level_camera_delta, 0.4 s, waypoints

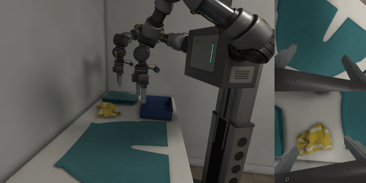R -119 259 1126, 0 100 0, 19 0 -98, 110. L 23 246 773, 0 100 0, 19 0 -98, 110. Base. Camera 503, 1 27 96, 100 -3 0

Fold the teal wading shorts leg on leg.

R500499499500500500500 L501500499500500500500 B515502629
